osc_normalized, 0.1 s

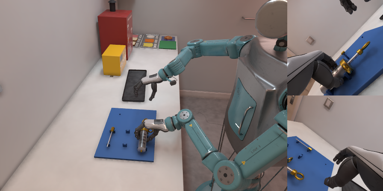R 542 -182 139, 26 10 -96, 96 -7 25, 59, tips 15 10 124, 21 84 126, 4 83 125. L 534 14 41, 46 6 -88, -89 3 -46, 29, tips 15 -22 125, 21 -66 125, 4 -67 125. Base. Camera 501 717 728, 4 -84 -54, -100 -5 1

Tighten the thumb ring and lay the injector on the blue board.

[0.000, 0.000, 0.000, 0.000, 0.000, 0.000, -0.23, 0.000, 0.000, 0.000, 0.000, 0.000, 0.000, 0.000, 0.000, 0.000, 0.001, 0.000, -0.002, 0.000, 0.000, 0.000, 0.70, -0.005, 0.036, 0.010, 0.002, -0.019, 0.006, 0.000, -0.012, 0.004, 0.000, 0.000, 0.000]
